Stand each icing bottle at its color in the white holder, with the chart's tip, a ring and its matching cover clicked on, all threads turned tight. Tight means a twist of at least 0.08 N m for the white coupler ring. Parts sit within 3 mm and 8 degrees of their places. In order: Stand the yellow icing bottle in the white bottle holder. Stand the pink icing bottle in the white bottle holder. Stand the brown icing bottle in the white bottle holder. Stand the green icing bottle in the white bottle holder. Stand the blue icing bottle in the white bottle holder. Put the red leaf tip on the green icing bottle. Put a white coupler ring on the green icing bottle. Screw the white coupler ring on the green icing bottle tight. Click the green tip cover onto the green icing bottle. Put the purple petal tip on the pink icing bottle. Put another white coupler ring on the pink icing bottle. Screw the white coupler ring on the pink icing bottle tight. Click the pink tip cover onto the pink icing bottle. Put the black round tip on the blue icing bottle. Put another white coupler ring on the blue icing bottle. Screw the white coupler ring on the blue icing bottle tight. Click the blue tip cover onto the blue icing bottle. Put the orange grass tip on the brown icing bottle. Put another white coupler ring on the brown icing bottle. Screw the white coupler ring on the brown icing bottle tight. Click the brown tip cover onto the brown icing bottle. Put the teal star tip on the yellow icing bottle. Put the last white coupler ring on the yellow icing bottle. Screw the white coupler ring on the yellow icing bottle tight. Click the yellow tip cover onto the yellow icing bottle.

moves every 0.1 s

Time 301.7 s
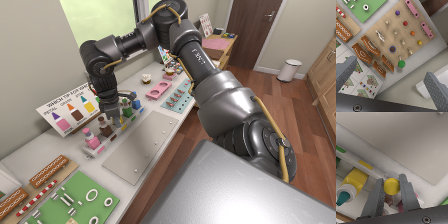C542 R443610357500600500532500405024e501519365 L376558223500600500515500401110e394485162

R476468548500500500500e484487487
R478474543
R484490531
R491505518
R497511507
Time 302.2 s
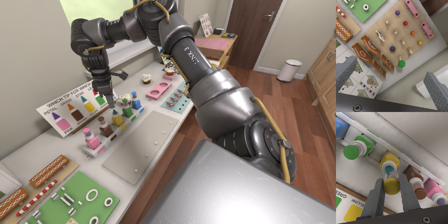C542 R435601375500600500532500405024e494516360 L376559223500600500515500401110e394485162

hold
R500501500
hold
hold
hold
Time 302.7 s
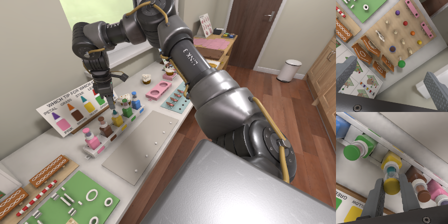C542 R434603375500600500532500405024e493518361 L376558223500600500515500401110e394485162

R500506501
R500512502
R500517501
R500517501
R500515500
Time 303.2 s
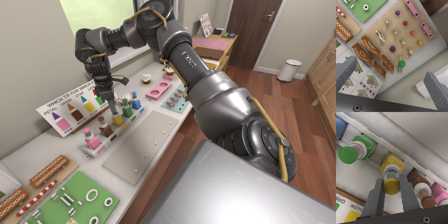C542 R434608376500600500532500405024e493521362 L376558223500600500515500401110e394485162

R500511500
R500509500
R500509500
R500511500
R500514500
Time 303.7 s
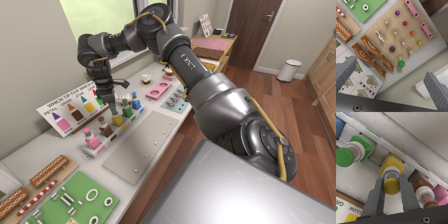C542 R434611376499600501532501405024e492523363 L376558223500600500515500401110e393485163

R500514500
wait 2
R501514500
hold
R501512500
R501508500
R501505500
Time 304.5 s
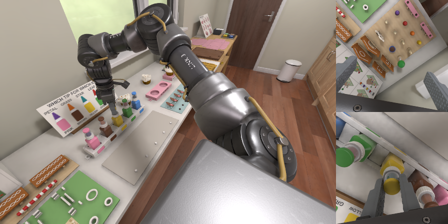C542 R434611376499600501532501405024e492523363 L376558223500600500515500401110e393485163

R501502500
R500500500499500499512
hold
R500500499
hold
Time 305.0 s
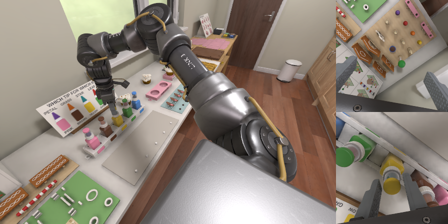C542 R434611376500600500532500405036e492523363 L376558223500600500515500401110e394485162

R501494499
R501485500
R504470498500500500534e507479494
R510456494e514470493
R516446491e521464492
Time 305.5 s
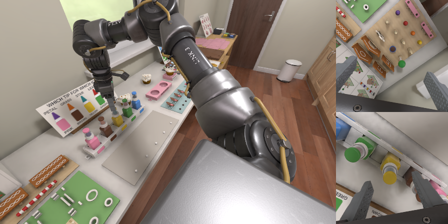C542 R436601375500600500532500405064e495516361 L376558223500600500515500401110e394485162

R519444489
R518453490
R514469493
R508485496e509486494
R503494498
